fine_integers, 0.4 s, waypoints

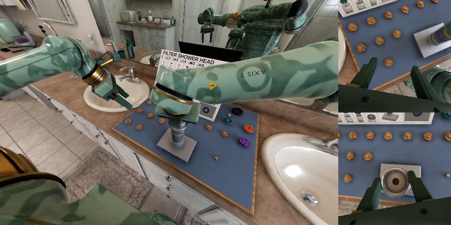R 415 113 192, 47 8 -88, 17 -99 0, 50. L 409 333 207, 35 -32 -88, -66 -75 1, 64. Base. Camera 157 34 493, 64 29 -71, 42 -91 0
41469,11274,19237,-29960,-2510,-7515,5028,40863,33287,20690,27025,-10101,6787,6391,0,0,0

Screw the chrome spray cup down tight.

41458,11285,19233,-29932,-2645,-7494,7828,40841,33261,20694,27026,-10102,6787,6391,2,-2,-1
